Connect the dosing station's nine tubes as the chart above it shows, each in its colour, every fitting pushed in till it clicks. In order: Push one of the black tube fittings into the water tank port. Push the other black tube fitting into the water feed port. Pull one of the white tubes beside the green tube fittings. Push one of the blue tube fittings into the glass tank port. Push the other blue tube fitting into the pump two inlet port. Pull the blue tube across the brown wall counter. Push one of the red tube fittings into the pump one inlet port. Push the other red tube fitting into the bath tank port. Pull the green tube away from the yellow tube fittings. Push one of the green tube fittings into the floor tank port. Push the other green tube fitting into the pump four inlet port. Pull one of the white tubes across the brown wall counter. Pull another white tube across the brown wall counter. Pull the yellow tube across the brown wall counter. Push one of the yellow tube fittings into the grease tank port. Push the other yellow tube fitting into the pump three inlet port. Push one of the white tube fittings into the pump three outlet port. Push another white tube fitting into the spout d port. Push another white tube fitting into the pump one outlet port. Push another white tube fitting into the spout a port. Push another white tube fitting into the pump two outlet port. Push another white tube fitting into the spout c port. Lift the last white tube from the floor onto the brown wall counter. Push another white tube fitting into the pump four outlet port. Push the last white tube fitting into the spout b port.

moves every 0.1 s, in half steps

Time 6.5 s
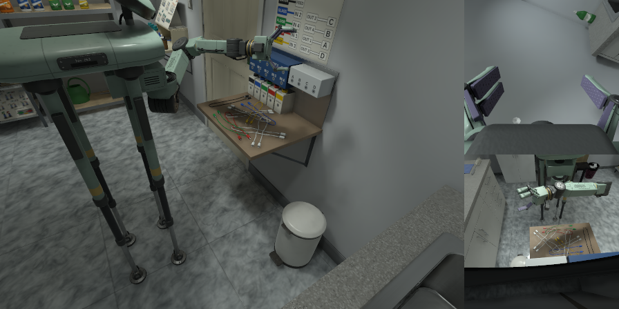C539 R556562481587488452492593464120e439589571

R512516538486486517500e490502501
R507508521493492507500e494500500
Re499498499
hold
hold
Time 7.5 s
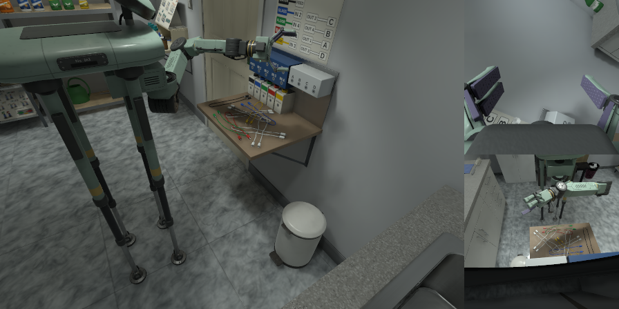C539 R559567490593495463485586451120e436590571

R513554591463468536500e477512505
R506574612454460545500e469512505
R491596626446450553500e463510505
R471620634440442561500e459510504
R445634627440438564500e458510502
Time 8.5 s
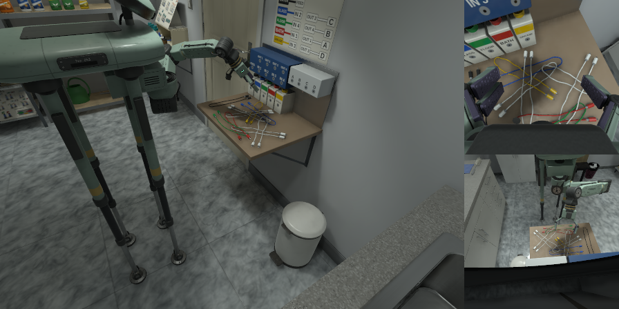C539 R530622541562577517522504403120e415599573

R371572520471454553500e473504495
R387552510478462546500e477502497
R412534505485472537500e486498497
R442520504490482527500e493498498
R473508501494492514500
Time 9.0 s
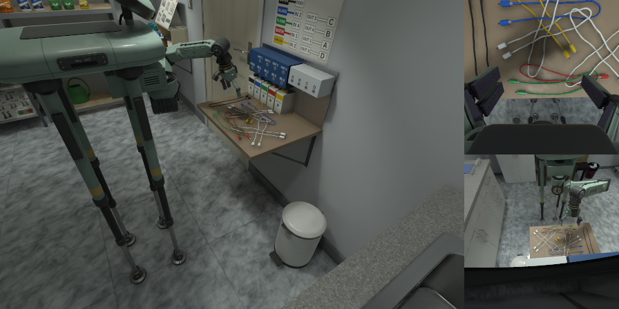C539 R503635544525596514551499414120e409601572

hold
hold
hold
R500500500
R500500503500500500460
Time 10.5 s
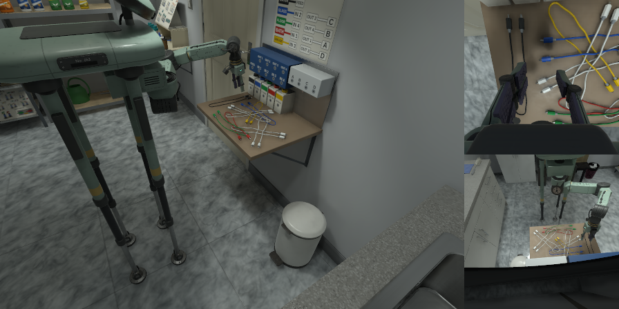C539 R514643585518597515547505412048e415606574

R527520602506502503500
R528520601506502503500e541502505
R529528595e544504505
R524536582504502501500e534512503
R518540555
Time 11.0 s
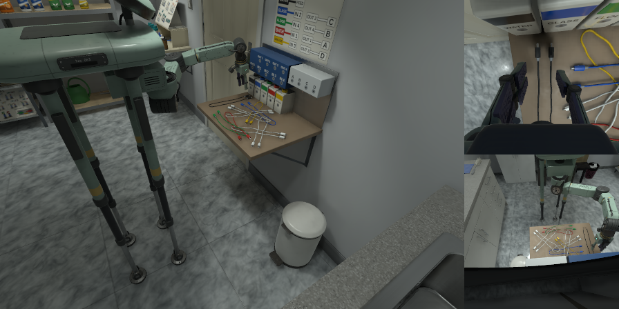C539 R521650609515597517545509411048e425609576

R511536528
R507522510
hold
hold
hold
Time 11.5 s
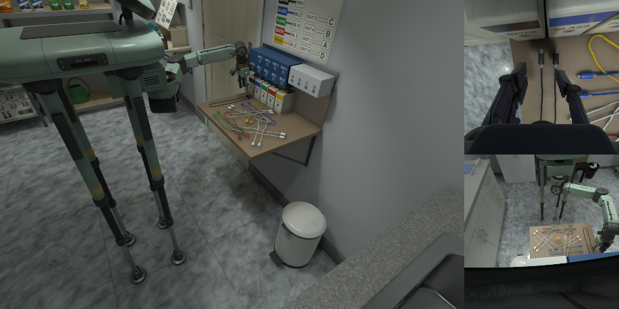C539 R522654611516597518545509411048e427611576

R500512503500500500476
R500526503
R501536504501498499500
R503536506
R504538507
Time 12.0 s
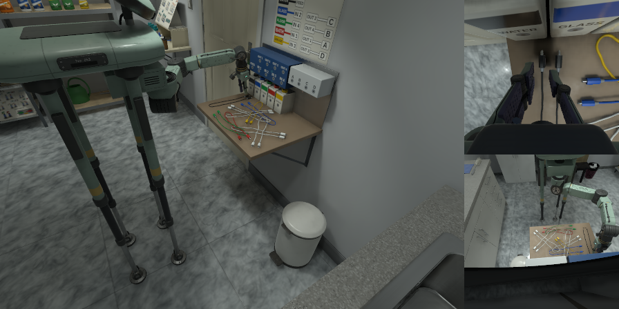C539 R522661612516597519546510412024e426615576

R504542507e500516500
R504538507
R506528506
R503518503
hold
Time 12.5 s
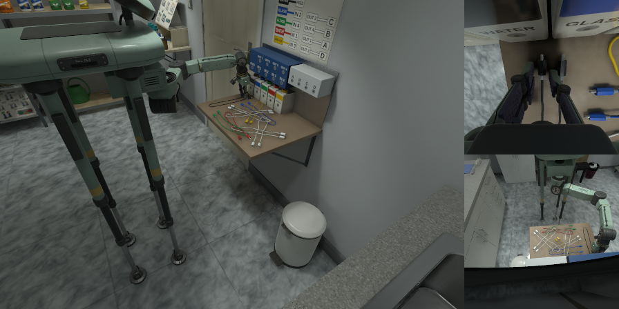C539 R523669613516597519546509412024e427619576

hold
R500504500500500500476
hold
hold
hold
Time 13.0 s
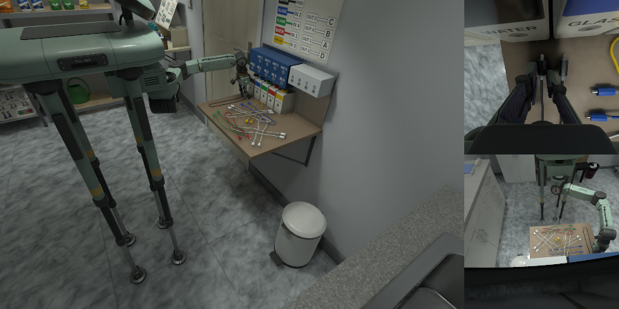C539 R523669614516597519546510412013e427619576

hold
hold
hold
R501502499
hold
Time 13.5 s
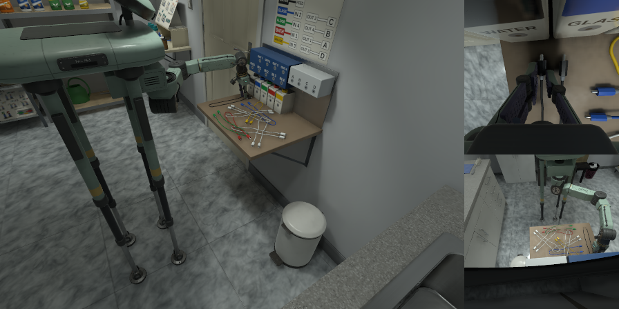C539 R523669614516597519546510412013e427619576

hold
R496486493
R489468489499500499500
R476442487494496497500
R470430490490492498500e475468497
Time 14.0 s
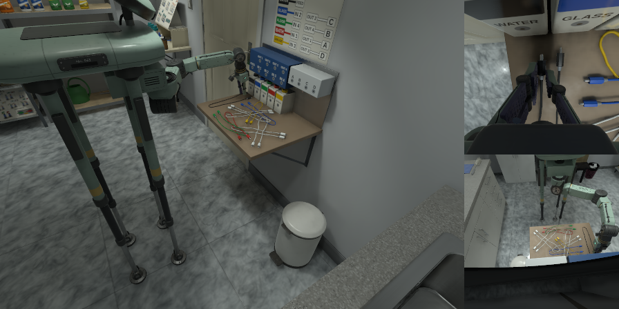C539 R520661611517597517548507412013e425617576

R484448513489490497500e496474499
R507478535489488497500e525488500
R522506540492490497500
R524512530499494499500
R514510514
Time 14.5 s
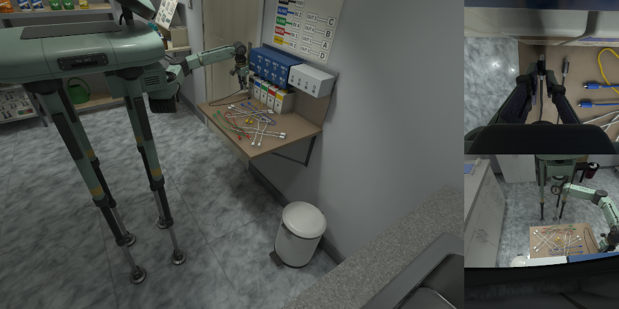C539 R522657618518598512554500416013e429614576

R506504506
R501502501500498500500
R500500500
R500500500500500500500
hold
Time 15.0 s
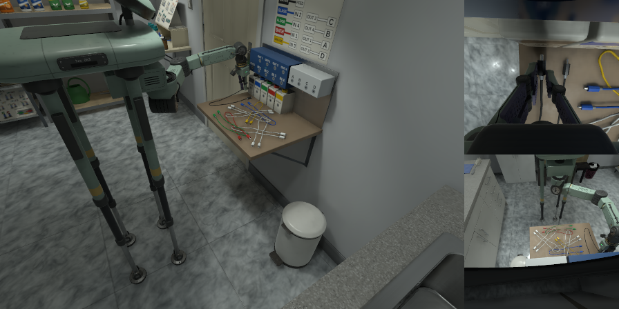C539 R523658618518598512555501416013e430614576

R507500504500504500500
R513502507500506500500
R514502509
R513500510
R514498509
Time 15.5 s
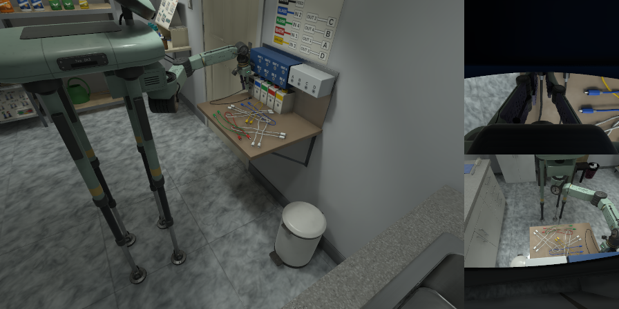C539 R525658620518598511552500415013e434614576

R514500509
R515500510
R517500512
R515500510
hold
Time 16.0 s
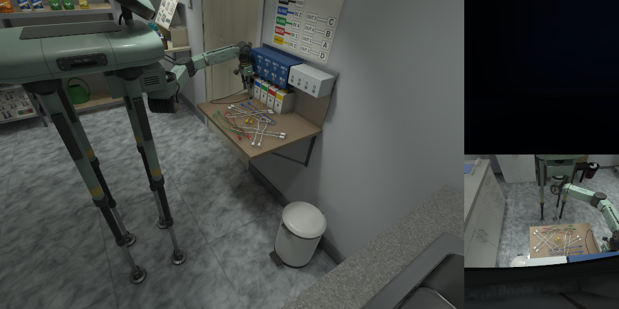C539 R527658621517598510552500415013e438614575

hold
R503500503
R499500499
R497500497
hold
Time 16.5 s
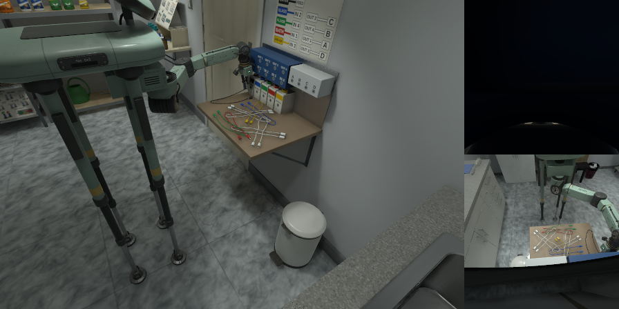C539 R527658621518598512553501415013e436614576

hold
R500498500500500500514
R500498500500500500511
hold
hold
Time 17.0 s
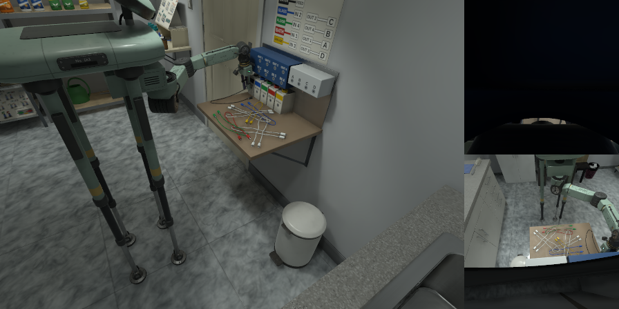C539 R527658621518598512553501415024e436614576

hold
R493484496e492484500
R486468489499500501524
R488458473496500504500
R498462458494498508500
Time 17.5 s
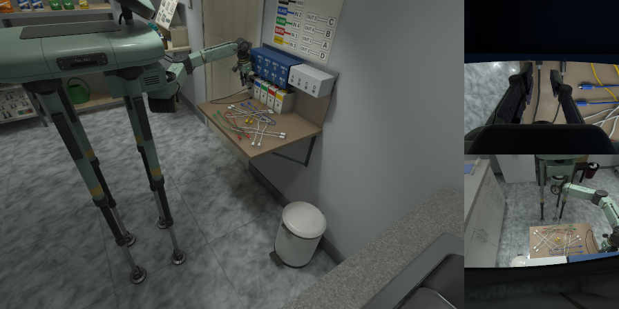C539 R525651617516598510553500415032e434611576

R515480441490494515500
R525498434487492518500
R522520451491496514500
R512532478496498507500e518506499
R504526496
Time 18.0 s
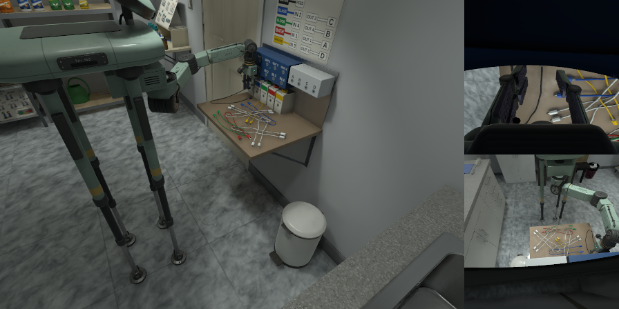C539 R529654606505600505556501417048e442609575

hold
R500500500
hold
R499502501500500500476
R500512500
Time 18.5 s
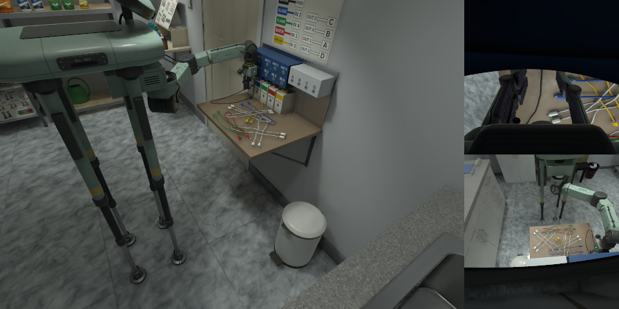C539 R529655606506600504556500417048e442610575

R500524500501502499500
R499534501
R500538503
R503540500
R503542500
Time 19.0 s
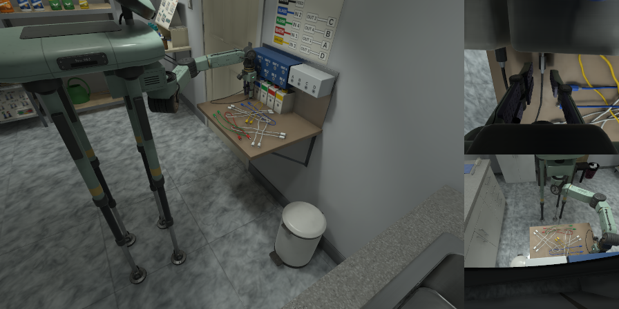C539 R529664607506600505555501417024e441615575

R501538501
R503532503e494510503
R501518501
hold
hold
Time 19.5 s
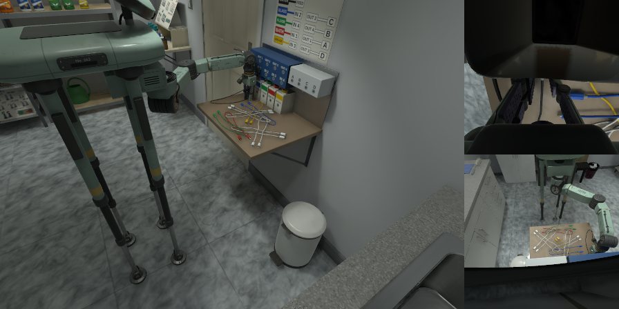C539 R530669607506600505555501417024e441617575

R500502500500500497476
hold
R500502500500500500500
hold
hold
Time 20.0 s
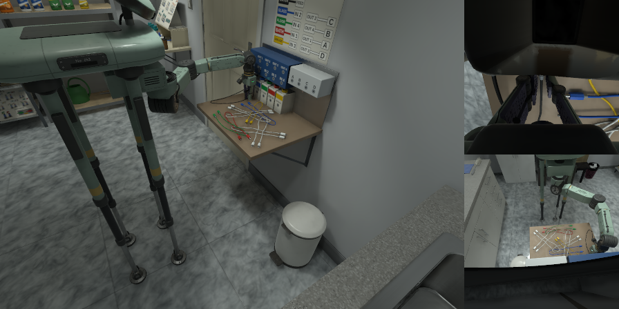C539 R530669607507600505555501417013e440617575

hold
hold
hold
R497484497
R493464496
